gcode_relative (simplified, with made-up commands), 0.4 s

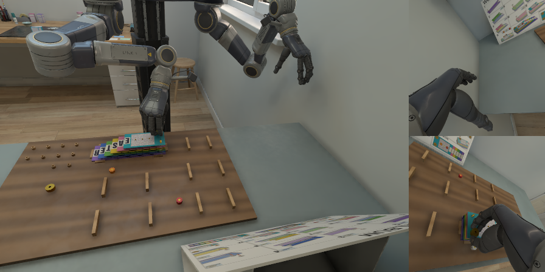R 434 -140 873, 0 0 -100, 77 -63 0, 14, tips 14 32 124, 24 60 125, 6 62 125, -10 42 56, -22 41 51. L 495 338 1032, 4 1 -100, -99 -10 -4, 96, tips 15 12 123, 21 -106 124, 4 -106 125, -13 -107 122, -28 -104 102. Base. Camera 1000 -304 1311, -67 41 -62, 46 88 8

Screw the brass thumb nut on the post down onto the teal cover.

T1 G91 G1 X0.3 Y-0.1 Z-0.1 A0.1 B-0.2 C-0.2 S24.0
T1 M100 (thumb) -0.7 -6.1 0.6
T1 M100 (index) 0.4 6.7 0.6
T1 M100 (middle) 0.0 5.2 0.7
T1 M100 (ring) 0.1 -1.0 0.3
T2 G91 G1 X-0.4 Y-0.3 Z0.3
